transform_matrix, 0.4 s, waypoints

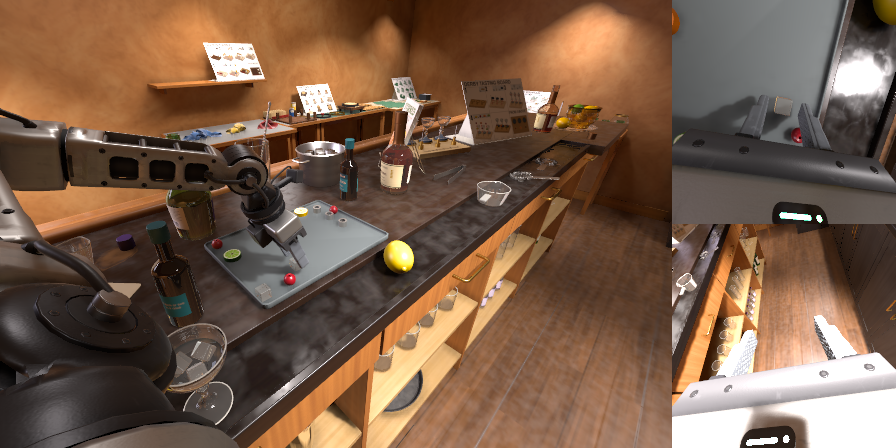R 530 -232 247, 84 12 -53, 14 -99 0, 76. L 360 476 38, 37 0 -93, 0 -100 0, 40. Base. Head 48 30. Camera 101 67 383, 58 64 -50, 74 -67 0
right matrix: 0.525 0.136 0.840 0.530 0.072 -0.991 0.116 -0.232 0.848 0.000 -0.530 0.247; gripper: 0.076
left matrix: 0.929 -0.004 0.371 0.360 -0.005 -1.000 0.001 0.476 0.371 -0.003 -0.929 0.038; gripper: 0.040
base: 0.000 0.000 0.000
head: 0.837 0.523

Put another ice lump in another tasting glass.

right matrix: 0.525 0.136 0.840 0.530 0.072 -0.991 0.115 -0.232 0.848 0.000 -0.530 0.247
left matrix: 0.929 -0.004 0.371 0.360 -0.005 -1.000 0.002 0.476 0.371 -0.004 -0.929 0.035
head: 0.834 0.523
